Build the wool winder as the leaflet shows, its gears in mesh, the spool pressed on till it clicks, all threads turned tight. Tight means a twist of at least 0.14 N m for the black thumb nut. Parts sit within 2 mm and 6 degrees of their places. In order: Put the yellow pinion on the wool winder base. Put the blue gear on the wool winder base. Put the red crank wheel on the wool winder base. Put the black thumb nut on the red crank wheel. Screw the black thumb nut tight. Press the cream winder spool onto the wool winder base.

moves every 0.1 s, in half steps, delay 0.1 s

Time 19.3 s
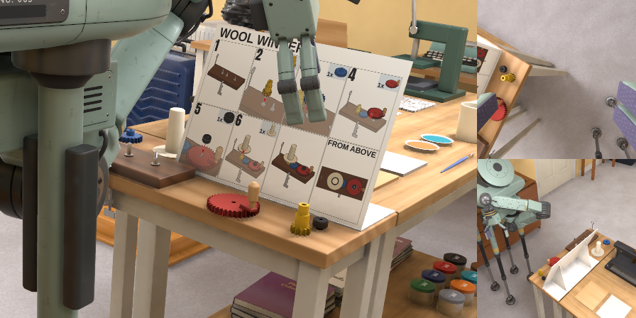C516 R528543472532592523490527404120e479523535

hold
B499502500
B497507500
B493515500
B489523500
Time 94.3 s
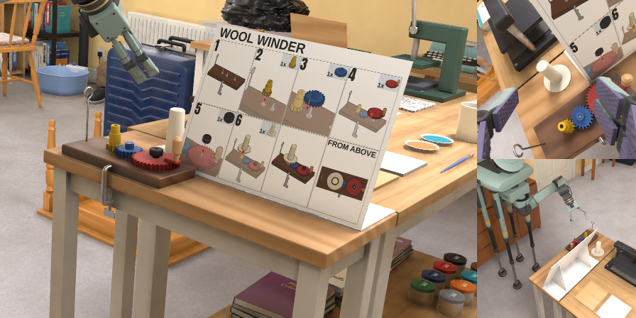C516 R459557597548566557550532420084e348553544

R516522569480458443500e505558522
R528548577489476468500e522556532
R537574576496490484500
R537584562
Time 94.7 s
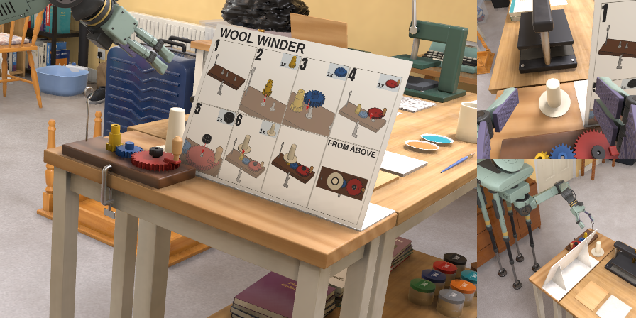C516 R463562611554556563576501435084e351565549

R532582549
R526570537
R519556524
R515542515
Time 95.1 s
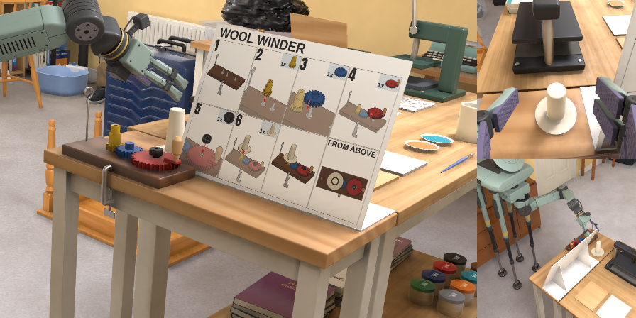C516 R469578620554555563576500435084e355573553

R508522508
hold
hold
hold
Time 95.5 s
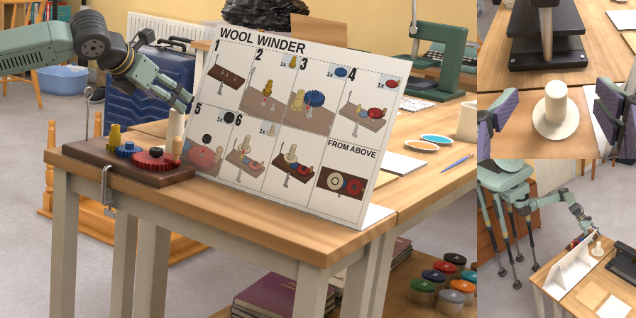C516 R471582622554555563576500435084e356574554

R507522510500500500465
R515546520
R522562526
R520558522
R517548519
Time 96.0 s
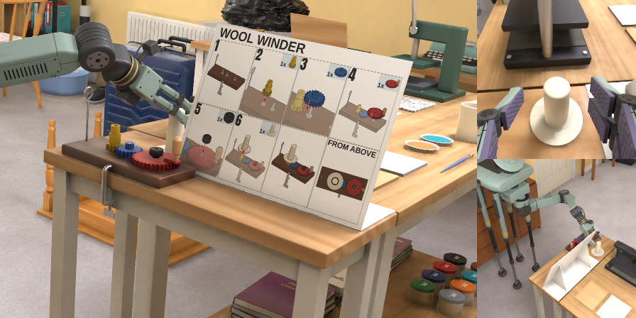C516 R474591626554555563576500435065e359580556

R513538514
R508524509
R505514507
hold
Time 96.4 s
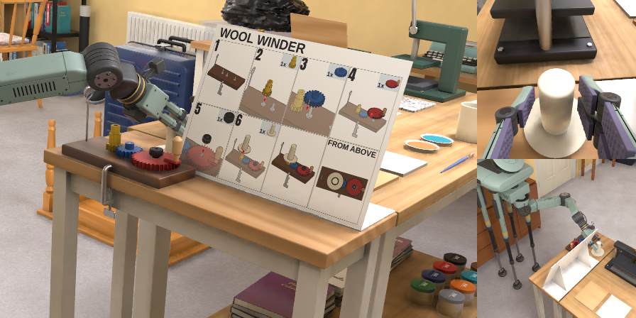C516 R476598628554555563576500435049e361583557

hold
hold
R499500498500500500460
R500500500500500500460
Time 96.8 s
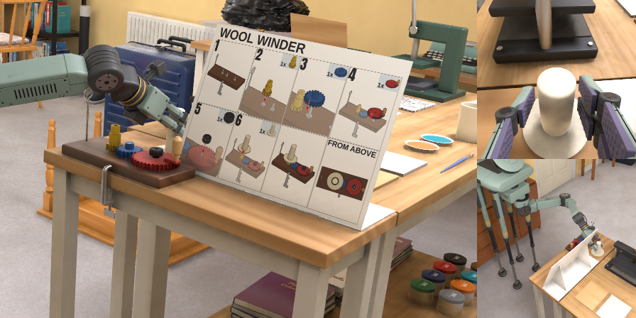C516 R477598628554555563576500435048e361584557

R500500500500500500460
R500500500500500500460
R500500500500500500464
hold
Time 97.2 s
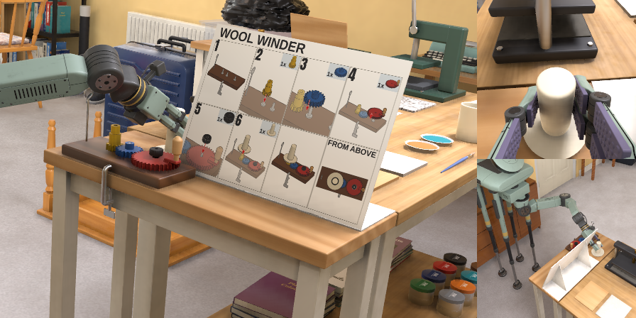C516 R477598628554555563576500435035e361584557

hold
hold
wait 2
R497476497500498500500
R491448493500496500500e496460500
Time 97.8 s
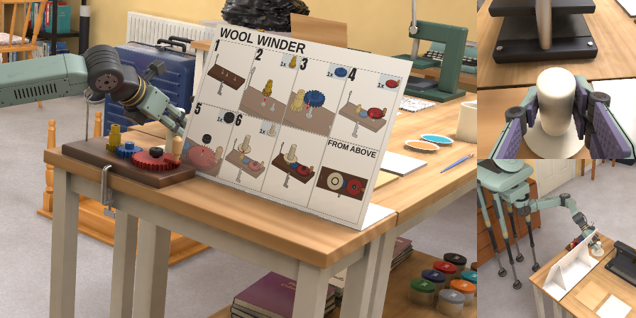C516 R476598628554555563576500435035e361583557

R474424479500490500500e483446492
R456418462500486500500e471450484
R439422448500482500500e459456474
R428430439500482500500e450452465
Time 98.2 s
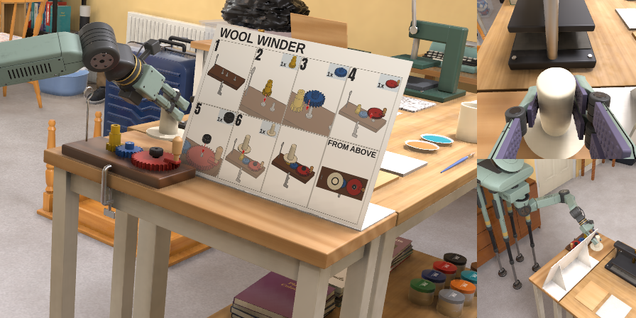C516 R470583623550555567581500441035e356573554

R422444435499480503500e449464463
R420454434498480501500e447468457
R429482441498482501500
R443508453500488500500
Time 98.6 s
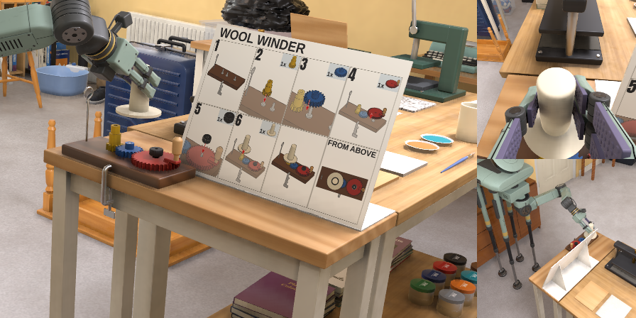C516 R454572610540555574588500453035e345567545

R467526473500492500500
R485532489
R498522496498498501500
hold
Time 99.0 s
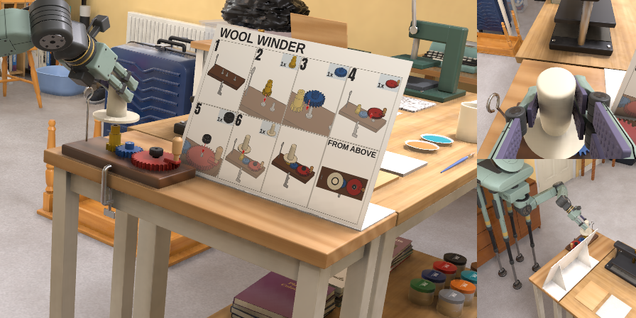C516 R448577605536555575590500457035e341569542

R500502500
hold
hold
R500504500
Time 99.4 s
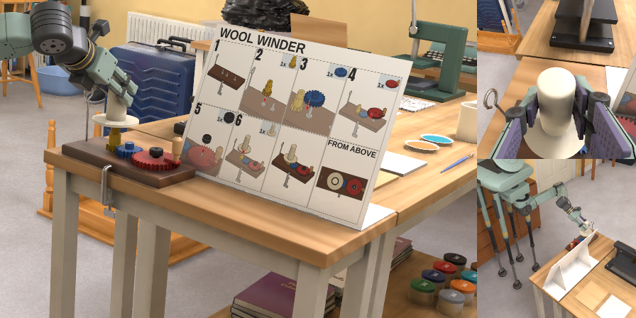C516 R448577605536555575590500457035e341569542

R500508500
R500510500
R500510500
R500510500
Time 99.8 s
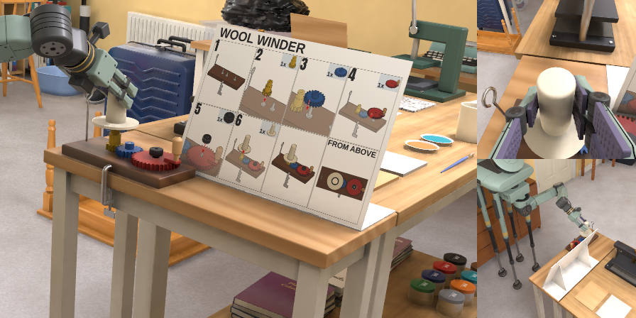C516 R448579605536555575590500457035e341571542

R502512499
R502512499
R500510500
R500510500
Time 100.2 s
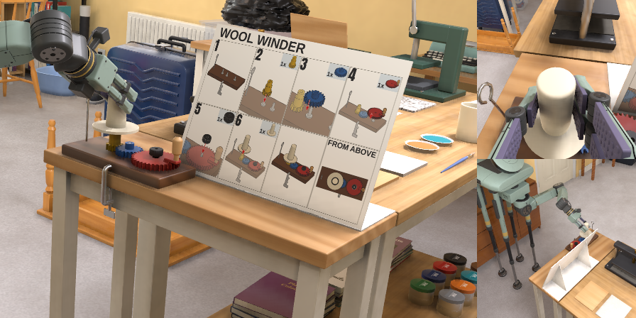C516 R448581605536555575590500457035e341572542

R500510500
hold
hold
hold
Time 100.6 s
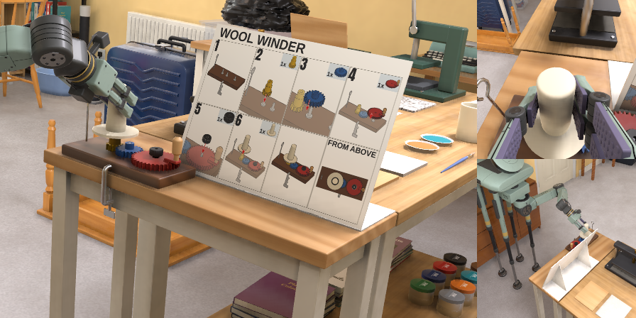C516 R448583605536555575590500457035e341573542

R500502500
R500506500
R499510498
R500514500
R500516500
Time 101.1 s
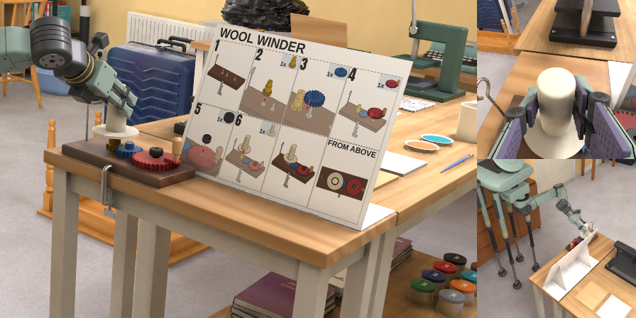C516 R448583605536554576590500457035e340573542

R501520502
R501524502
R501528502
R501528502
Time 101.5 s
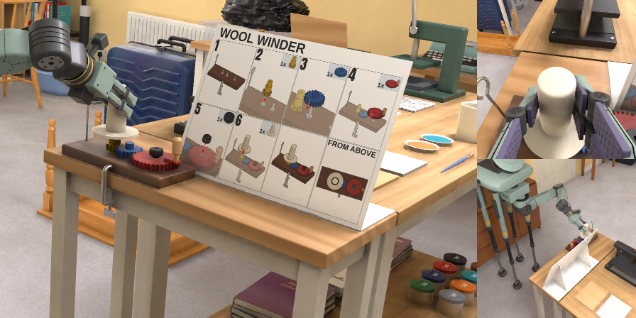C516 R448583605537553576590500457035e340574542

R501502502500500500500
R501502502496500502500
hold
hold
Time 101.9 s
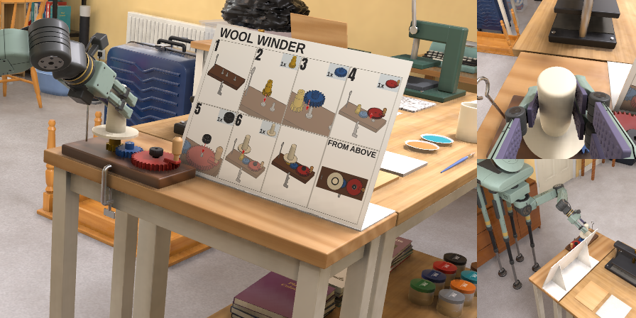C516 R448583605537554576590499457035e340574542

hold
hold
R500504500499500503517
hold
hold
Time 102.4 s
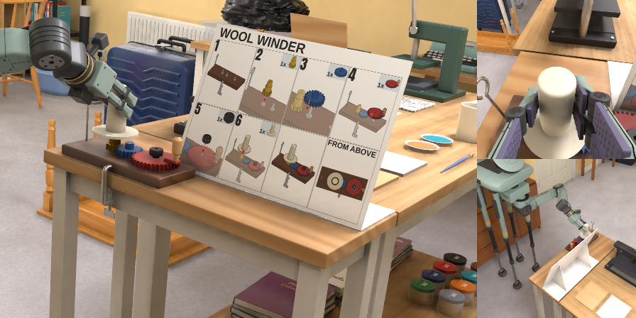C516 R448584605536555575590500457039e341574542

hold
R500498500
R495488489
R487472475500500500518
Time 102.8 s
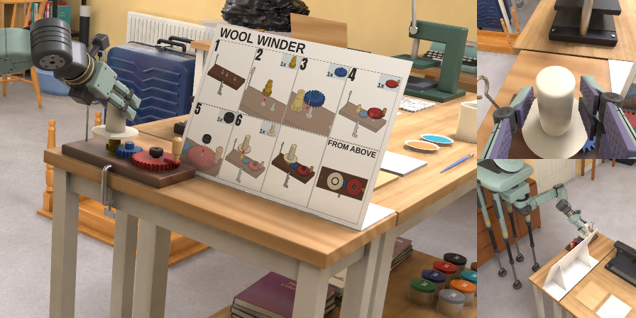C516 R448584605536555575590500457052e340573542

R479452455
R473440442
R470434435
R469434437
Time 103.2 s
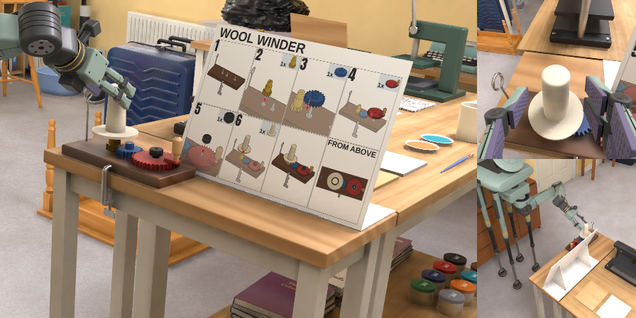C516 R444573595536555576590500457070e336568537

R476446449
R482460464
R491478480
hold
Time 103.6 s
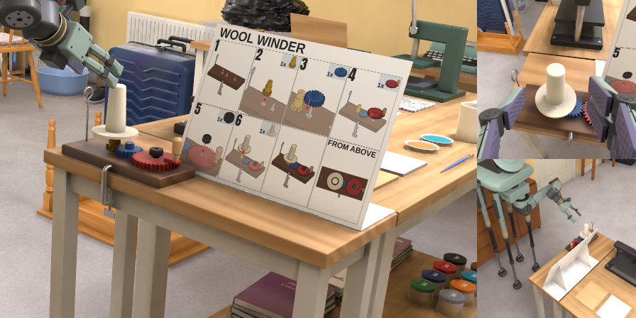C516 R439563585536555576590500457070e333563533

hold
R500500500
hold
hold
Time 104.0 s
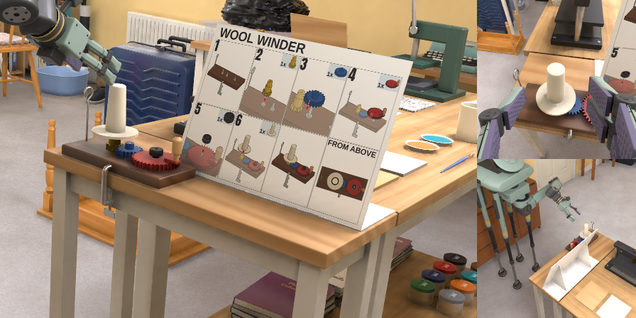C516 R439563585536555575590500457070e333563533

hold
hold
hold
hold
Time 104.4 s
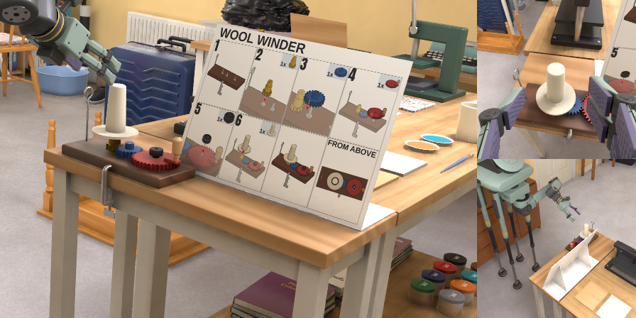C516 R439563585536555575590500457070e333563533

done
